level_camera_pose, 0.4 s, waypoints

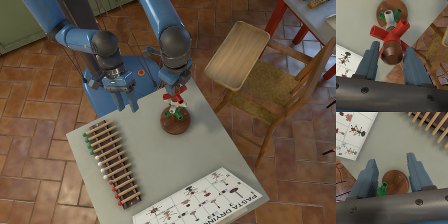R -158 800 345, 20 79 -58, -88 41 24, 48. L 4 736 390, 0 100 0, 64 0 77, 41. Base. Camera 1859, -3 93 38, 100 3 0
R460700336520579442412541524048 L501684347500600500564500577041 B500500500

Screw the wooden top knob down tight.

L501684347500600500479500598041
